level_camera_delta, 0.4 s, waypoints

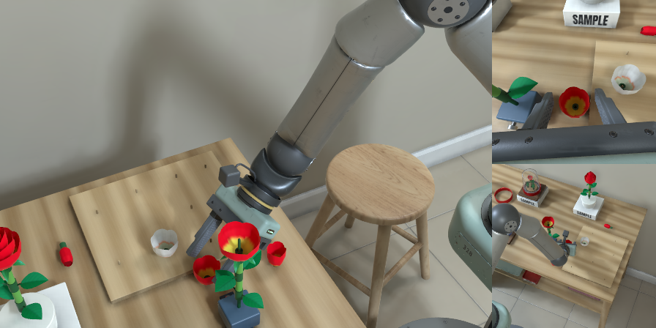R -53 804 606, -58 66 -47, -63 0 78, 60. Base. Camera 849, 1 69 72, 100 -1 0

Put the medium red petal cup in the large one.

R500500500500500500476 B500500500
